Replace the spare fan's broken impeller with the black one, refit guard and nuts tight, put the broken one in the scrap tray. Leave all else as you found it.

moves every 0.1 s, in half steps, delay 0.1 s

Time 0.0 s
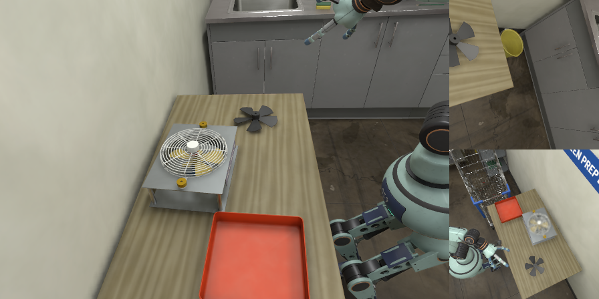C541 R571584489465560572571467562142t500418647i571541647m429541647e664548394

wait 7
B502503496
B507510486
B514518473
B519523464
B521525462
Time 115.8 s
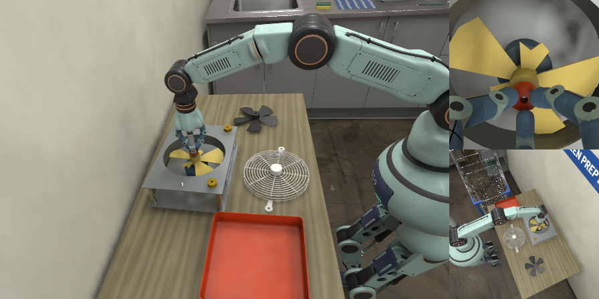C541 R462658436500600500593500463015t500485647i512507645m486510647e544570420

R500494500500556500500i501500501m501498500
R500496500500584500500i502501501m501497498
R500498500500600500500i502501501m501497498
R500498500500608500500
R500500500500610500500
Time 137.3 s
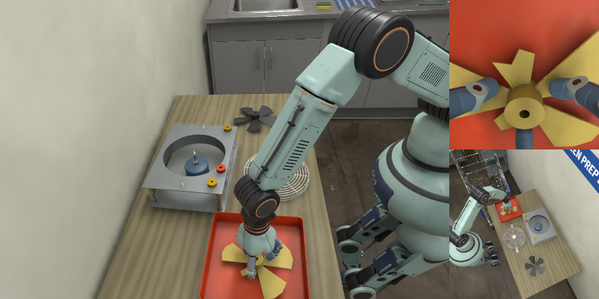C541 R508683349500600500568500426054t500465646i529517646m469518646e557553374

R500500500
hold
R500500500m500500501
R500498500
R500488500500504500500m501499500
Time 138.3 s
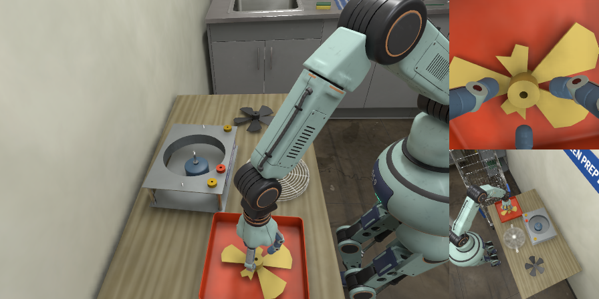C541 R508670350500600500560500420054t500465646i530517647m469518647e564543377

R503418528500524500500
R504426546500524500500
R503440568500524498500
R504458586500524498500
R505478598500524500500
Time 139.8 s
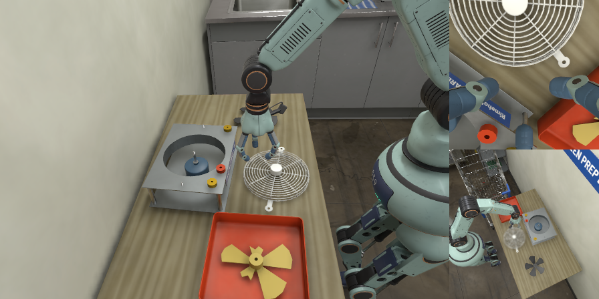C541 R513648418500600499505499400054t500465646i530517647m469518647e577526410

R505500606502520500500
R505500606502520500500
R505500606502518500500
R505500608500518500500
R507500608500520500500
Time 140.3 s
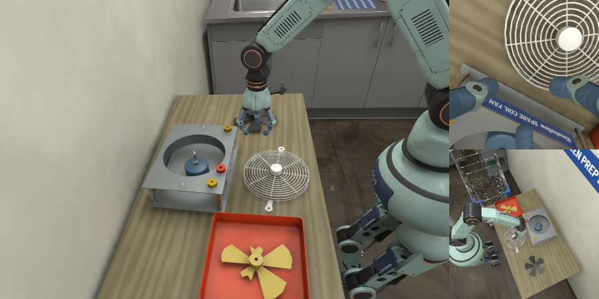C541 R515648451499600500485500401054t500465646i530517647m469518647e576529425

R505500608502520500500
R505500608502520498500
R505500608502518500500
R505502606502518500500
R507502608502520500500
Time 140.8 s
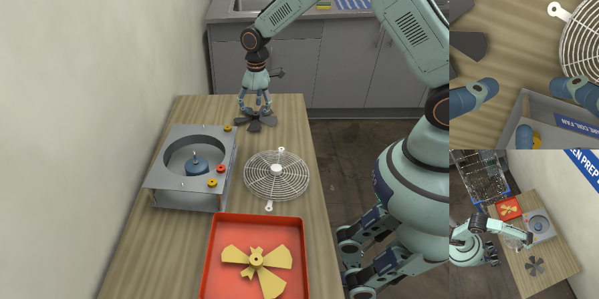C541 R516648478500600500469500405054t500465646i530517647m469518647e575535436

R505504608502520500500
R505514606500522500500
R505528598500522500500
R504550582502522500500
R501568562502524500500
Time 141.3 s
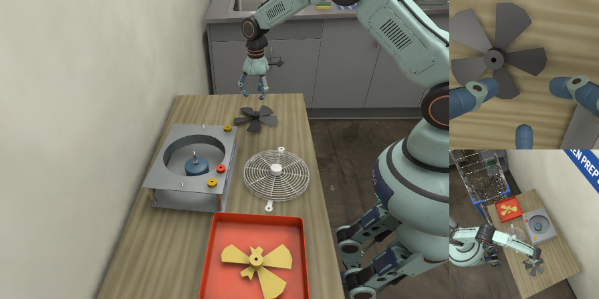C541 R519651506500600499451499413054t500465646i530517647m469518647e573547452

R500580540502522500500
R499580520502518502500
R500562508502512502500
R502538502502508500500
R502518500
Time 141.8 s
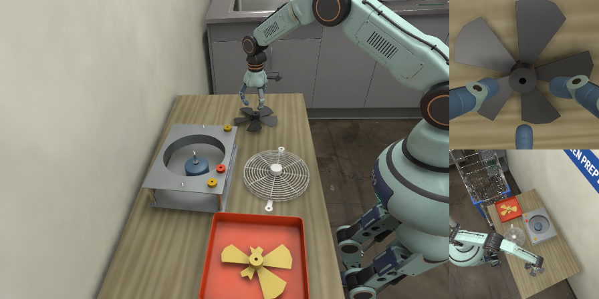C541 R519670517500600500436500423054t500465646i530517647m469518647e569561461

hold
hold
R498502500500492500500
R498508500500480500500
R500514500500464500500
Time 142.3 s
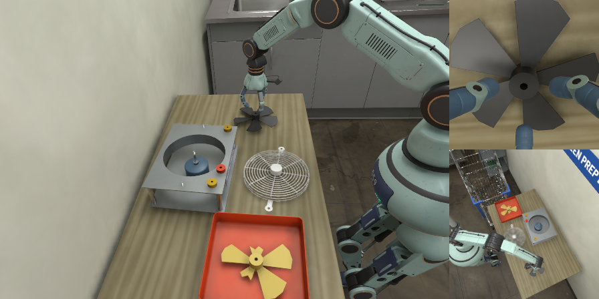C541 R519673517500600500438500421054t500465646i530517647m469518647e568563462

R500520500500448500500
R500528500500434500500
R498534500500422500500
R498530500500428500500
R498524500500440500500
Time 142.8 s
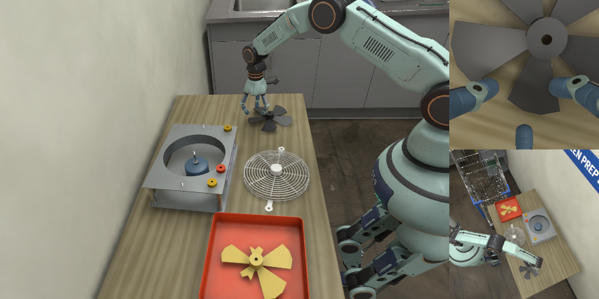C541 R519680517500600500491500400054t500465646i530517647m469518647e567568463

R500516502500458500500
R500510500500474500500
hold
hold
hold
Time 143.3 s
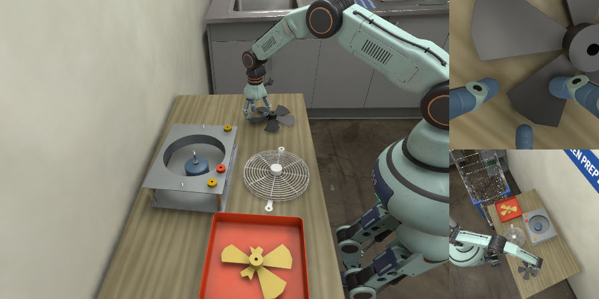C541 R519683517500600500519500402054t500465646i530517647m469518647e566569464

R500490500
R502480500
R506474500
R512474501
R528484499500504500500
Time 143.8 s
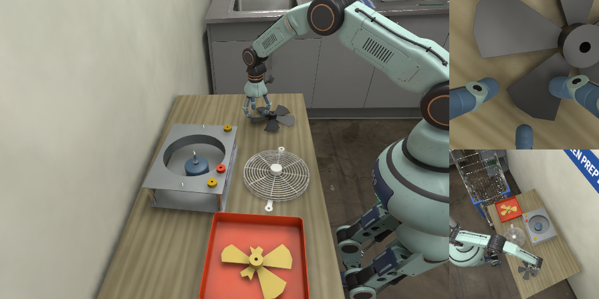C541 R520679517500600500519500402054t500465646i530517647m469518647e568565463

R546494498500508500500
R556498497500510500500
R558500497500510500500
R552502497500508500500
R540506498500506500500
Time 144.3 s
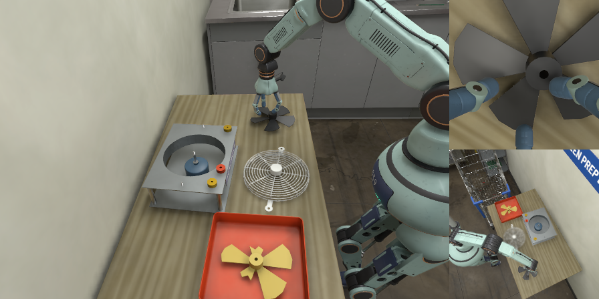C541 R531678516500600500512500401054t500465646i530517647m469518647e573558463

R524516499500504500500
R510524501
R502524500
R500518500
R500512500
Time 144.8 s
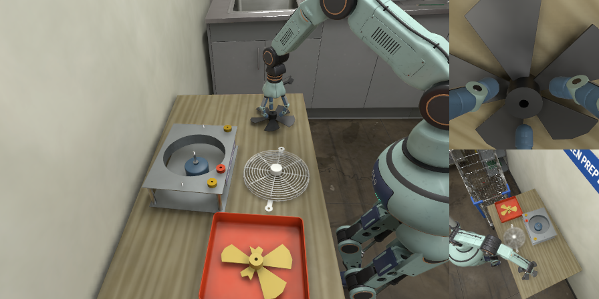C541 R537682516499600500509500400054t500465646i530517647m469518647e574558465

hold
hold
hold
Rt500511501i489494500m511493500
hold
Rt500512500i489494499m512493499
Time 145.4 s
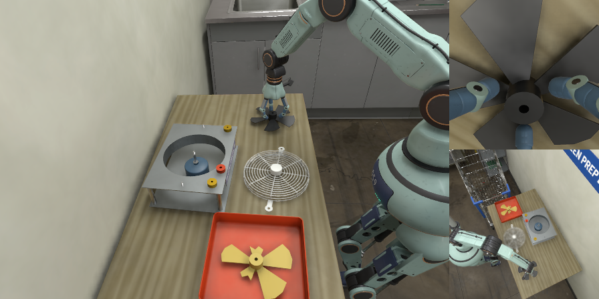C541 R537684516500600500509500400049t500468647i528516647m472516647e574559465

Rt500504499i495497498m505497498
Rt500508496i490494495m510494495
Rt500514494i483490491m517490491
Rt500516492i480489489m521488488
Rm520489489
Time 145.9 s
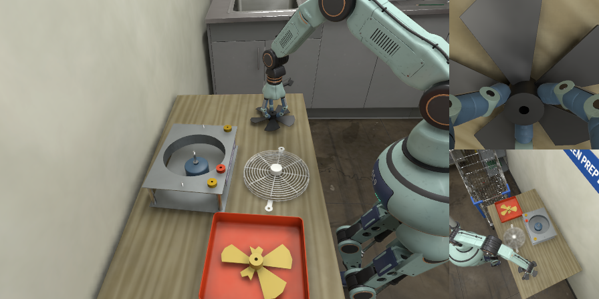C541 R537684516500600500509500400029t500477646i519511646m480511646e574559465

R500492500t500515493
R500480500m520488489
R500460500t500514494
R502438498
R500420500
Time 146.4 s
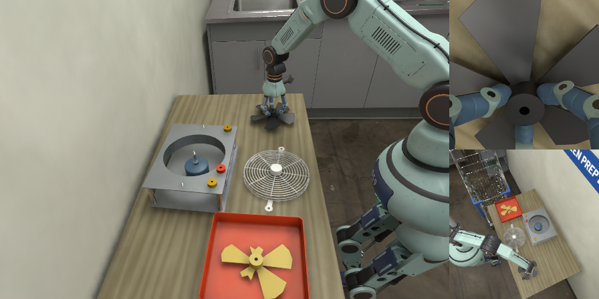C541 R537677516500600500509500400028t500478646i519511646m481511646e576554463

R500412500
R498414498498500498500
R492422492
R481436481
R468454464
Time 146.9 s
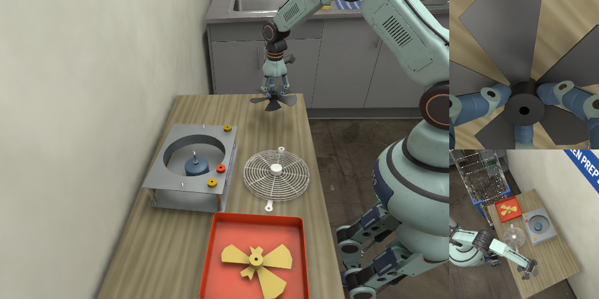C541 R537657515500600500509500400028t500478646i519511646m481511646e580544457

R453474448
R439490433
R430498424
R426498420
R426500420
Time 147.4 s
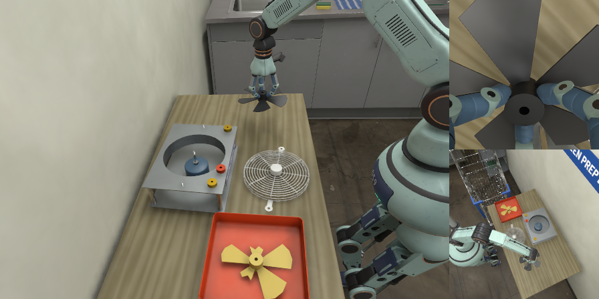C541 R520650498500600500509500400028t500478646i519511646m481511646e574541446

R428500420
R428500420i480491490
R428500420
R428500420
R426500420
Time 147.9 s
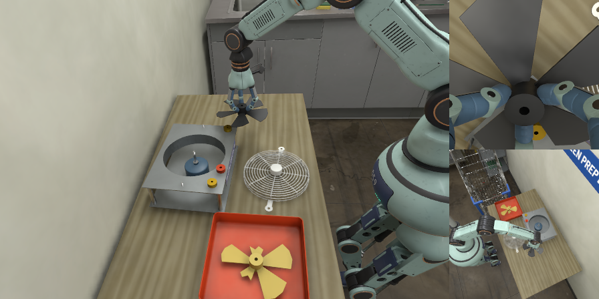C541 R502650478501600500509500400028t500478646i519511646m481511646e566544438

R426500422
R428500422
R428498420
R426498420
R428500422
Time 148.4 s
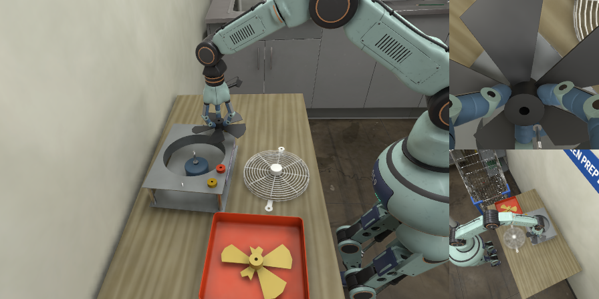C541 R482650457501600500509500400028t500478646i519511646m481511646e556551429

R430502424
R439502435
R454506450
R472512469
R485520485
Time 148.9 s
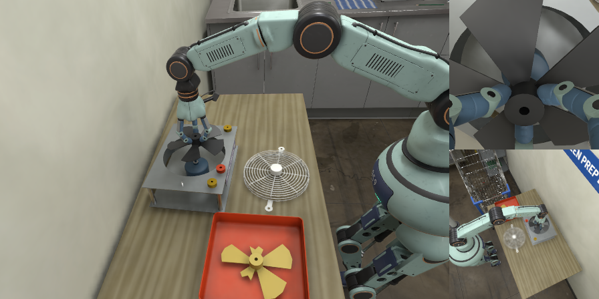C541 R464650438501600500509500400028t500478646i519511646m481511646e546565420

R494520496
hold
hold
hold
R502506502
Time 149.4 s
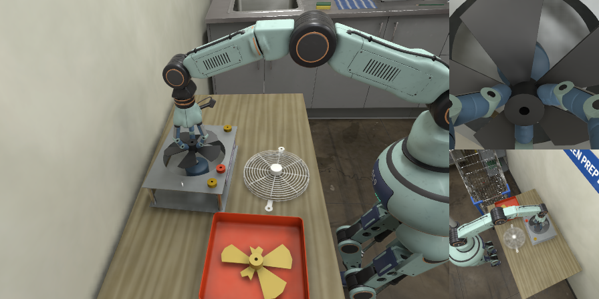C541 R462654436500600500509500400028t500478646i519511646m481511646e545568420

R502512502
R502514502
R500510502
R500506500
hold
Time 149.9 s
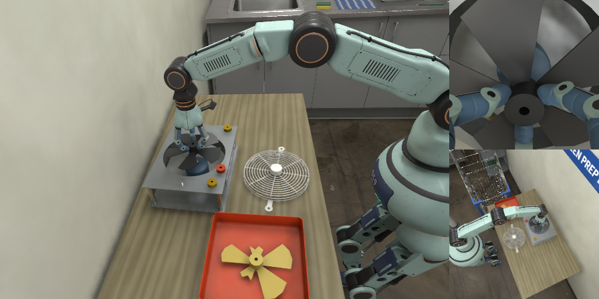C541 R462656437500600500509500400028t500478646i519511646m480511646e545569420

hold
hold
R500512500
R500524500
R500532500
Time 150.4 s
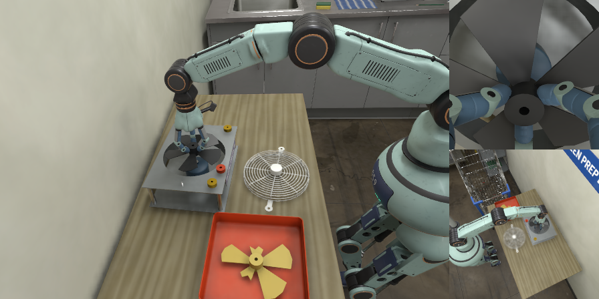C541 R462659436500600500509500400028t500478646i519511646m480511646e544570420

R500534500
R500536500
R500528500
R502518500
R500514500
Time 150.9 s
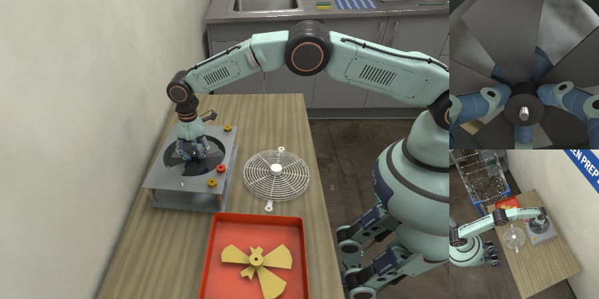C541 R462667436500600500509500400028t500478646i519511646m480511646e543573420

R500510500
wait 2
Rt500511496i485493493m516491492
Rt500504499i495497498m506497498
R500504500500500500500t500499500i501500500m499500500
Rt500497500i503502500m497501500
Rt500495500i504502500m496502500
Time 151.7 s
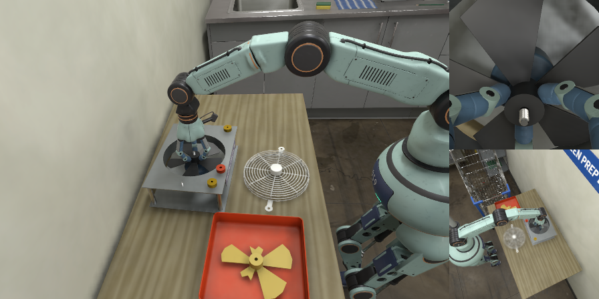C541 R462668436500600500509500400032t500476646i521512646m478512646e543574420

Rt500490500i509505500m492505500
Rm491506500
Rt500495500m491506500
hold
R500500500i501500501m496503501
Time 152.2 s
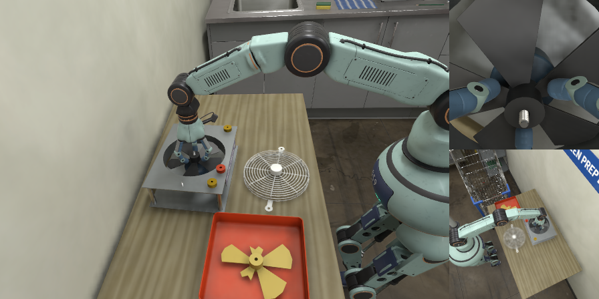C541 R462668436500600500509500400052t500467646i529517646m470518646e543574420

hold
Rm499501501
R500498500
R500488500m501499500
R500472500m502498500
R504452496500498500500m503498500
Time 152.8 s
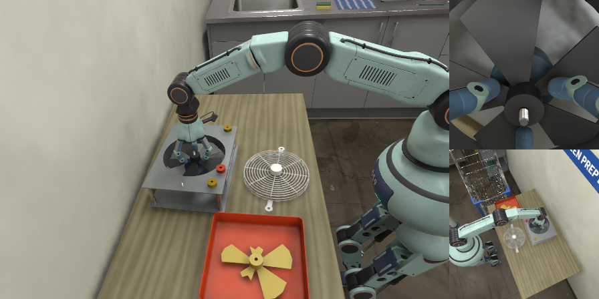C541 R462667436500600500509500400054t500467646i529517647m467519647e543574420

R512438491500494500500
R525444477500488500500m502499500
R540460462500480500500
R557478445500472500500
R569490433500466500500
